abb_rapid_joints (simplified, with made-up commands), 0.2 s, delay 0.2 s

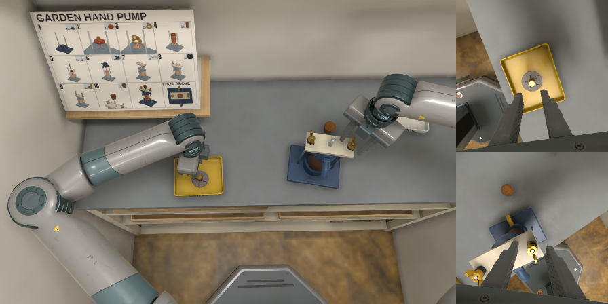R joints 128 35 -122 110 -63 73 108, 553 -185 1036, 0 0 -100, -71 -70 0, 48. L joints 98 51 -95 118 94 -88 -33, 530 253 936, 0 0 -100, 98 -18 0, 32. Torso joints 652. Base. Camera 208 165 1916, 35 -1 -94, -2 -100 0
T_ROB_R: MoveAbsJ [128.0,34.7,-122.2,109.7,-63.0,73.3,107.7], v10, fine, tool0;
T_ROB_R: g_MoveTo 48.1;
T_ROB_L: MoveAbsJ [97.5,50.8,-94.9,118.2,94.4,-88.3,-33.3], v10, fine, tool0;
T_ROB_L: g_MoveTo 31.7;
Set_torso [651.8];
Set_base [0.0,0.0,0.0];

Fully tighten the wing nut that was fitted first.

T_ROB_R: MoveAbsJ [123.4,36.5,-115.6,109.7,-66.2,78.1,69.9], v150, fine, tool0;
